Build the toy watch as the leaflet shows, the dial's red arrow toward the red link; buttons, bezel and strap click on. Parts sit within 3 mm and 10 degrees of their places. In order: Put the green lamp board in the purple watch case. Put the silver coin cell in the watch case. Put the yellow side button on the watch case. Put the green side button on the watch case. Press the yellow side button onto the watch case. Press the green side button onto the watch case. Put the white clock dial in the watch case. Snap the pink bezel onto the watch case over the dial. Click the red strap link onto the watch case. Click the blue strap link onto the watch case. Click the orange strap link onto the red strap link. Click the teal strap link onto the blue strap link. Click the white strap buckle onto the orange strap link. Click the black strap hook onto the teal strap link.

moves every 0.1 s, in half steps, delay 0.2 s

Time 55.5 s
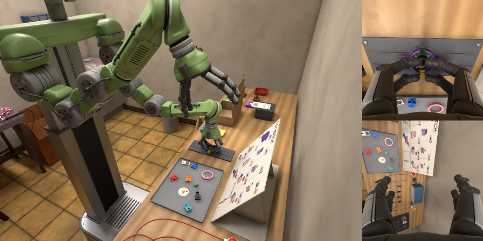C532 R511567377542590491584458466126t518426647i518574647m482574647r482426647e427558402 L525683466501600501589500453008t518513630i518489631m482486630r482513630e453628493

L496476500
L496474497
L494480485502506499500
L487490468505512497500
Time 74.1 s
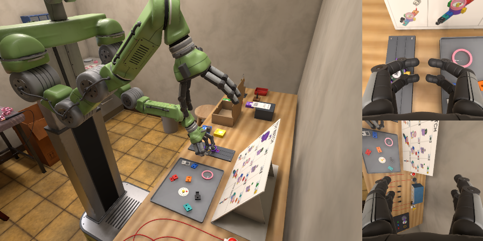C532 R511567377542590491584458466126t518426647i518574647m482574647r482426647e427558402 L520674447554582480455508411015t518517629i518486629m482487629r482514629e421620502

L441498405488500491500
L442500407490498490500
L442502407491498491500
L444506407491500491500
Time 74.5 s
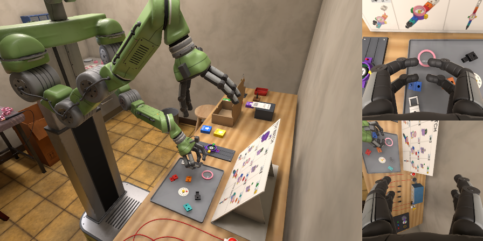C532 R511567377542590491584458466126t518426647i518574647m482574647r482426647e427558402 L507674426559576475456504410015t518516630i518485630m482484630r482515630e418621499

L446510411491500491500
L455512427492500493500
L469516453494500497500
L483514477
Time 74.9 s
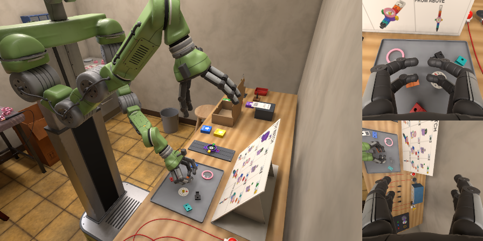C532 R511567377542590491584458466126t518426647i518574647m482574647r482426647e427558402 L496675406565570471458502409016t518516630i518484631m482484630r482516630e418623491

L492508493
hold
L499502503
hold
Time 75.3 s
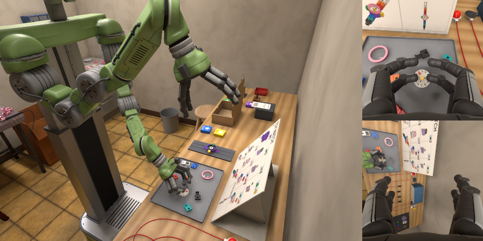C532 R511567377542590491584458466126t518426647i518574647m482574647r482426647e427558402 L491678398566569470458500409016t518516630i518484631m482484630r482516630e418624487

L499500503499500498500
hold
hold
L498504501500504500500
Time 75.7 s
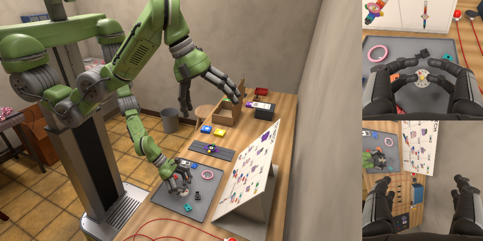C532 R511567377542590491584458466126t518426647i518574647m482574647r482426647e427558402 L491678399566568469458500409016t518516630i518484631m482484630r482516630e418624488

L498510501500506500500
L499514503500504500500
L499512503
L498508501
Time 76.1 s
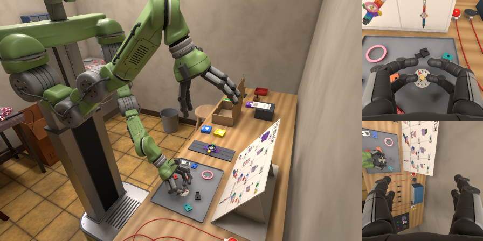C532 R511567377542590491584458466126t518426647i518574647m482574647r482426647e427558402 L491679398566568468456500410016t518516630i518484631m482484630r482516630e418624488

L498506501
hold
hold
hold
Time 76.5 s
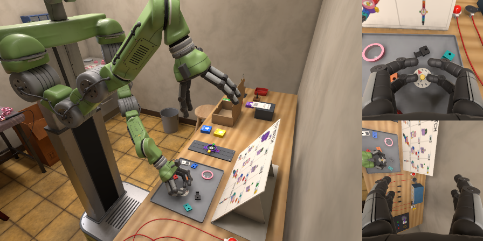C532 R511567377542590491584458466126t518426647i518574647m482574647r482426647e427558402 L491682398565568467455500411016t518516630i518484631m482484630r482516630e418625488

hold
hold
L499500503
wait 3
L499500503t500495500i500505500m500504500r500495500
L498502501
Lt500495500i500505500m500504500r500495500
Lt500497500i500505500m500505500r500495500
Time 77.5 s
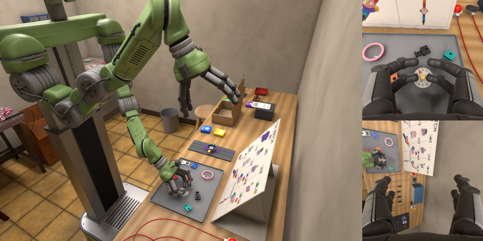C532 R511567377542590491584458466126t518426647i518574647m482574647r482426647e427558402 L492682399565568467455500411011t518514630i518486631m482485630r482514631e418625488

Lt500497500i500505500r500495500
Lt500497500i500505500m500499500r500499500
Lt500496500i500504500m500500499r500500499
Lt500496500i500503500m500500499
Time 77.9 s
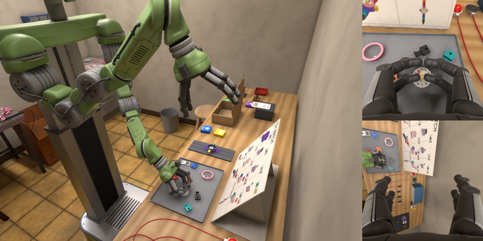C532 R511567377542590491584458466126t518426647i518574647m482574647r482426647e427558402 L491682399565568467455500411001t518509630i518492631m482488631r482510632e418625488

L499496503t500501500i500501499m500502499r500498499
L499492503t500500498i500504497m500504498r500495498
L498484501
L501478502t500498498i500504497m500505497r500494497
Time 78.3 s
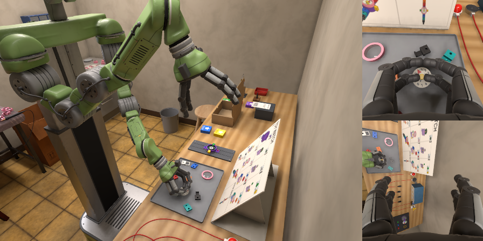C532 R511567377542590491584458466126t518426647i518574647m482574647r482426647e427558402 L491682399565568467455500411000t518508631i518494631m482488631r482510631e418625488

L513470507500502500500t500499500i500502499m500504499r500496498
L531464515500506500500t500499500i500502499
L559470529500512500500m500504498
L582482546500518500500m500504498
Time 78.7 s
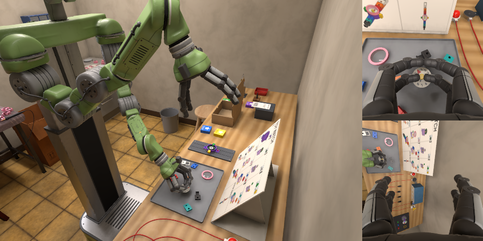C532 R511567377542590491584458466126t518426647i518574647m482574647r482426647e427558402 L494677400565568466454500411000t518508630i518495630m482488631r482510631e418624489

L590488560500522500500
L586494569500522500500
L576498579499522498500
L564498588499522498500
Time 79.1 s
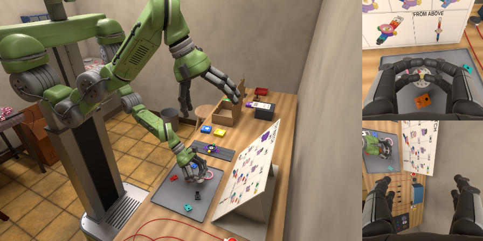C532 R511567377542590491584458466126t518426647i518574647m482574647r482426647e427558402 L511674410559569458442500418000t518508630i518495630m482488631r482510631e422623493

L552498595499522498500
L543500602502522499500
L531500611502522499500
L523498615500522500500
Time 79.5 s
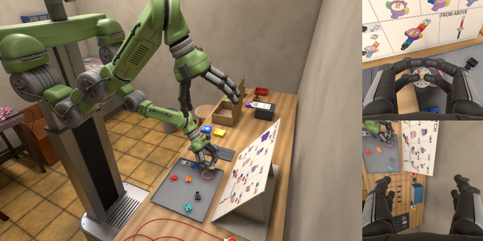C532 R511567377542590491584458466126t518426647i518574647m482574647r482426647e427558402 L525673429552568448430499429000t518508630i518495630m482488631r482510631e425623500

L512500621500522500500
L503500617500520500500
L496504589502514499500
L495508553502508499500
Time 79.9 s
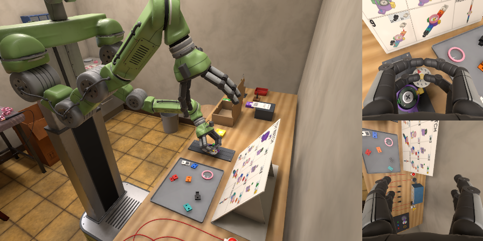C532 R511567377542590491584458466126t518426647i518574647m482574647r482426647e427558402 L529674455543568440419500441000t518508630i518495630m482488631r482510631e426624507

L495510523
L497508506501502502500
L499504498
hold
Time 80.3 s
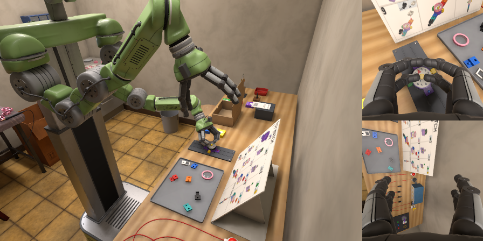C532 R511567377542590491584458466126t518426647i518574647m482574647r482426647e427558402 L528675465540568438416500446000t518508630i518495630m482488631r482510631e426624510

hold
hold
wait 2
L496498497
hold
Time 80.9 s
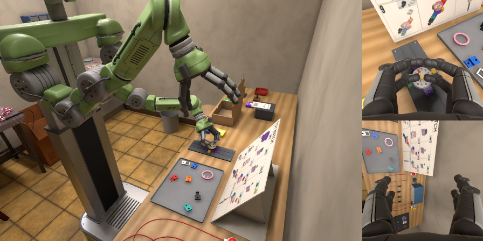C532 R511567377542590491584458466126t518426647i518574647m482574647r482426647e427558402 L528676465539568438416500446000t518508630i518495630m482488631r482510631e427624510

hold
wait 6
L498502501499506498500
L498506501499510498500
L498508501
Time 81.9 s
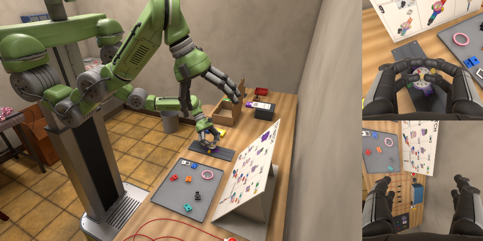C532 R511567377542590491584458466126t518426647i518574647m482574647r482426647e427558402 L528676465539568438416500446000t518508630i518495630m482488631r482510631e427624510

L498508501
L497508499
L496506500
hold
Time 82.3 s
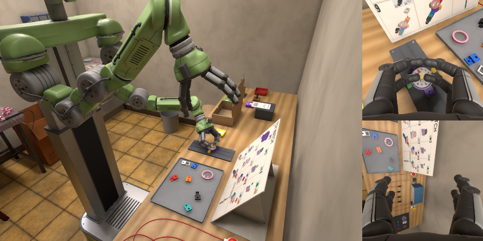C532 R511567377542590491584458466126t518426647i518574647m482574647r482426647e427558402 L528678465537568436413500450000t518508630i518495630m482488631r482510631e428625510

hold
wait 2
L498498501t500505501i500495501m500498500r500502500
Lt500517503i500481503m500486502r500515502
L497494499t500524504i500472504m500479503r500523503
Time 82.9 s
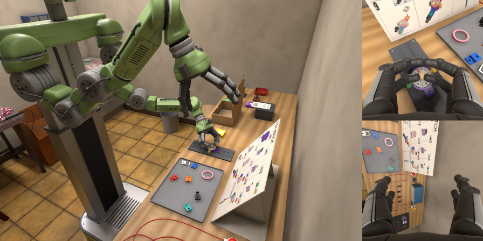C532 R511567377542590491584458466126t518426647i518574647m482574647r482426647e427558402 L528678465537568436413500450000t518508630i518495630m482488631r482510631e428625510

L497486499t500520503i500476503m500481503r500521503
L497480499t500511501r500513501
L500476500
L499476498
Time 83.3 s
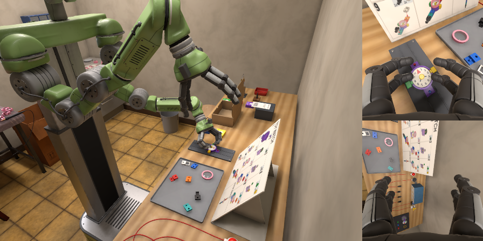C532 R511567377542590491584458466126t518426647i518574647m482574647r482426647e427558402 L528677465537568436413500450043t518530634i518471634m482471634r482529634e428625510

L494484485500504500500
L490494465500506500500
L483498432500512500500
L476498399500518500500
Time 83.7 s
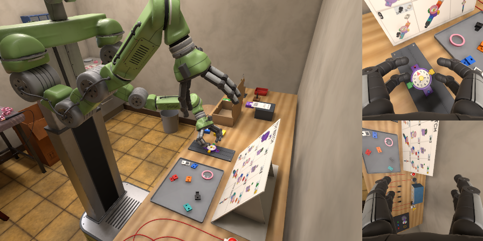C532 R511567377542590491584458466126t518426647i518574647m482574647r482426647e427558402 L528673463536568436413500451052t518534634i518466634m482466634r482535634e428623510

L471500381500520500500
L469504378500520500500
L468508380500520500500
L471510390500518500500
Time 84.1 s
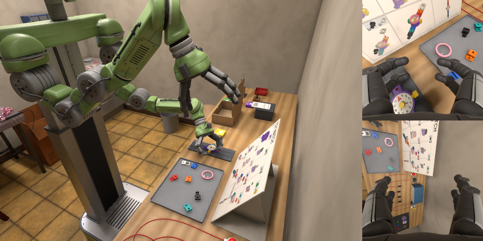C532 R511567377542590491584458466126t518426647i518574647m482574647r482426647e427558402 L523673444528568433408500461052t518534634i518466634m482466634r482535634e431623505

L479514420498514501500
L487516452497508499500
L493512479499504498500
hold
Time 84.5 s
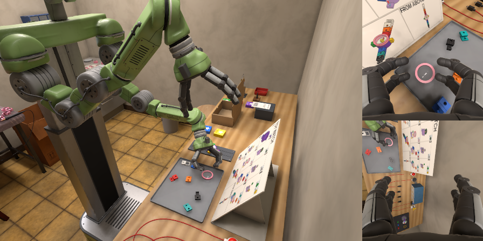C532 R511567377542590491584458466126t518426647i518574647m482574647r482426647e427558402 L518676421519569430404500473053t518534634i518466634m482466634r482535634e436622498

L498500501
hold
hold
hold
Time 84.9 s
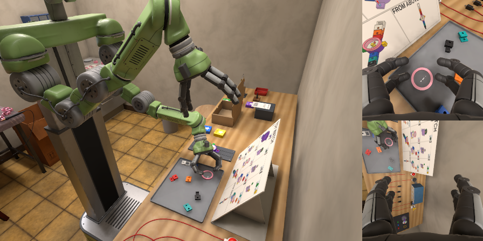C532 R511567377542590491584458466126t518426647i518574647m482574647r482426647e427558402 L517678418518568429403500475053t518534634i518466634m482466634r482535634e437623497

L496504502
L496510502
L496512502
L498512501
L498510501
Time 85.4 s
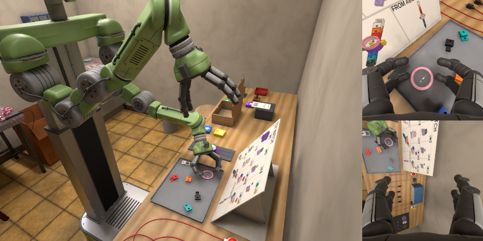C532 R511567377542590491584458466126t518426647i518574647m482574647r482426647e427558402 L517679418518568429403500475053t518534634i518466634m482466634r482535634e437623497

L498506501
hold
hold
hold
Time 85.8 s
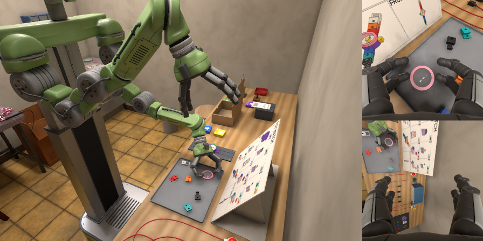C532 R511567377542590491584458466126t518426647i518574647m482574647r482426647e427558402 L517682418518568429403500475053t518534634i518466634m482466634r482535634e437624497

L498500501t500494496i500505496m500505496r500494496
L498502501t500489496i500511496m500510496r500489496
Lt500499499i500502500m500502500r500498500
Lt500501500i500502501m500503501r500497501
Lt500501500i500501501m500504500r500496500
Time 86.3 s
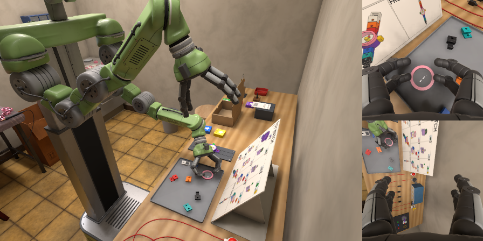C532 R511567377542590491584458466126t518426647i518574647m482574647r482426647e427558402 L517682418519568429403500475038t518527631i518472631m482469632r482530631e437624497

Lt500498498i500502498m500504498r500496498
Lt500495498i500505496m500508495r500492496
Lt500495498i500505496m500509495r500491496
Lt500496499i500505497m500510495
Lt500497499i500504499m500511496r500490496
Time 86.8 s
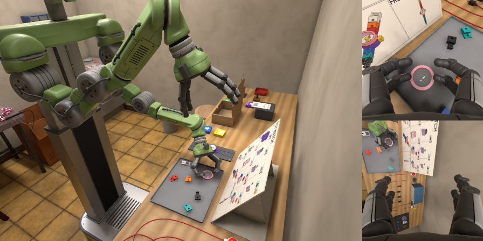C532 R511567377542590491584458466126t518426647i518574647m482574647r482426647e427558402 L517682418518568429403500475037t518527630i518474631m482469632r482530632e437624497

Li500503499m500512495r500489495
L498498501t500498499i500503499m500513495r500488495
L498494501r500487495
L497486499t500499500
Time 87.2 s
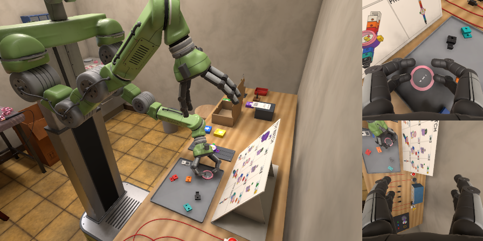C532 R511567377542590491584458466126t518426647i518574647m482574647r482426647e427558402 L517682418518568429403500475027t518522628i518480628m482469631r482530631e437624497

L498478501
L500468509
L504458523500502500500
L508462548500508500500
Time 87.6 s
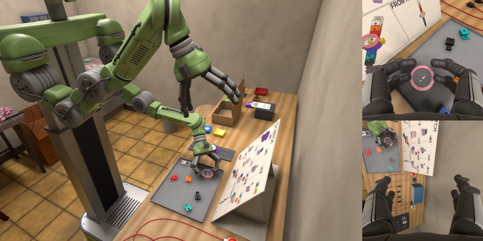C532 R511567377542590491584458466126t518426647i518574647m482574647r482426647e427558402 L517679419518568429403500475024t518521628i518481627m482469631r482530631e437623497

L515474572500512500500
L519486588500512500500
L520494594500514500500
L518498595501514502500
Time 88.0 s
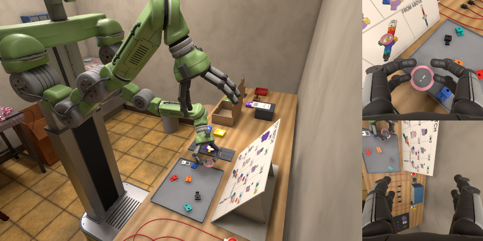C532 R511567377542590491584458466126t518426647i518574647m482574647r482426647e427558402 L519673431514568428402501481024t518521628i518481627m482469631r482530631e437622500

L518500595501514502500
L517500593500514500500
L517498589500512500500
L512504567500510500500
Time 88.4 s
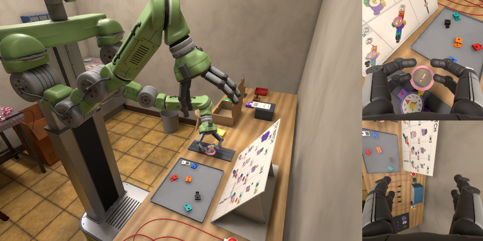C532 R511567377542590491584458466126t518426647i518574647m482574647r482426647e427558402 L524672451507568427400500491024t518521628i518481627m482469631r482530631e442620506

L506508540
L502510520
L498508505503502501500
L497504499
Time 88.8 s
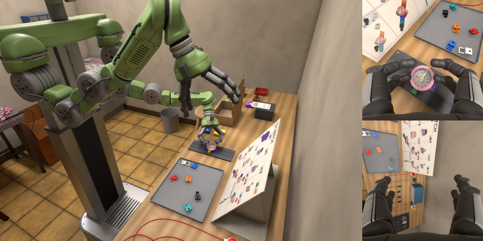C532 R511567377542590491584458466126t518426647i518574647m482574647r482426647e427558402 L526674464502568426400500497024t518521628i518481627m482469631r482530631e448618511

hold
hold
hold
hold
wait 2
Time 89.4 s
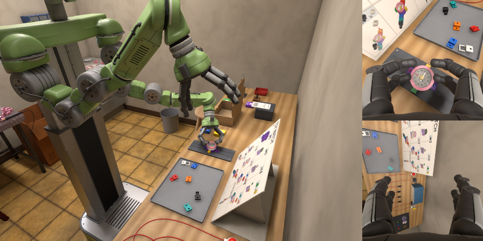C532 R511567377542590491584458466126t518426647i518574647m482574647r482426647e427558402 L526675464501568427400500498024t518521628i518481627m482469631r482530631e449618511

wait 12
L499500498
L500504496
L498506496
L497506499
L498504501
L498504501
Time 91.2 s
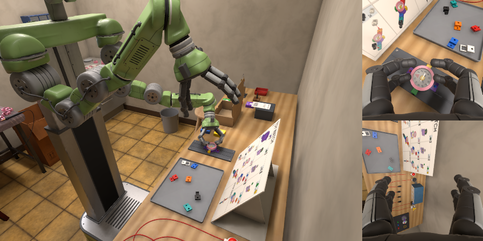C532 R511567377542590491584458466126t518426647i518574647m482574647r482426647e427558402 L526676464501568427400500498024t518521628i518481627m482469631r482530631e449618511

hold
Lm500513495
hold
L497498499
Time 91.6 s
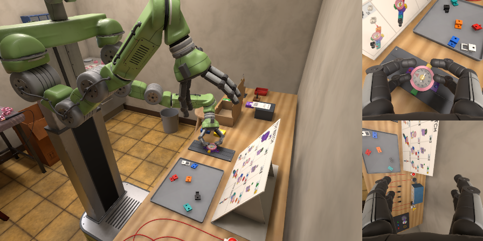C532 R511567377542590491584458466126t518426647i518574647m482574647r482426647e427558402 L526677464501568427400500498024t518521628i518481627m482469631r482530631e449619511

hold
hold
Lt500502501i500498501m500511496r500489497
L497496499t500507503i500492504m500505500r500496500
L497494499t500511505i500487506m500498502r500502502
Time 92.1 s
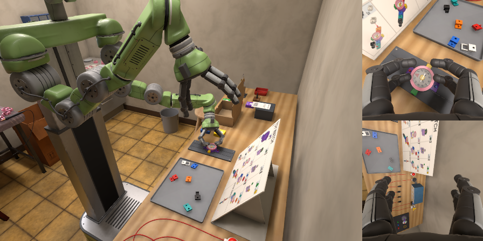C532 R511567377542590491584458466126t518426647i518574647m482574647r482426647e427558402 L526677464501568427400500498024t518521628i518481627m482469631r482530631e449619511

L497494499t500510504i500487505m500496502r500504502
L497494499r500505502
L497490499r500503501
Lt500501500m500499500r500501500
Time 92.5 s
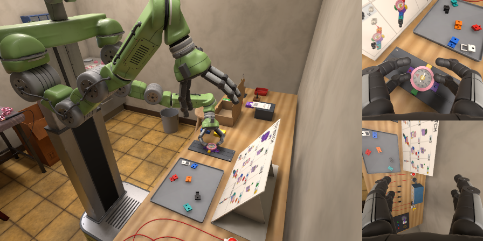C532 R511567377542590491584458466126t518426647i518574647m482574647r482426647e427558402 L526677464501568427400500498048t518532633i518469633m482467633r482532633e449619511

hold
L498496501
hold
hold
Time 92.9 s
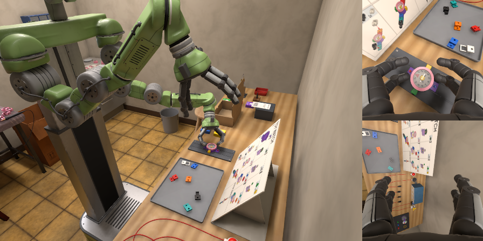C532 R511567377542590491584458466126t518426647i518574647m482574647r482426647e427558402 L526676464501568427400500498051t518534633i518466633m482466633r482534633e449618511

L497498499
Lt500496497i500504497m500504497r500496497
L496498500t500495497i500505497m500505497r500495497
Lm500505498r500495498
L496500502i500503499m500504499r500496499
L498506501i500502500m500502500r500498500
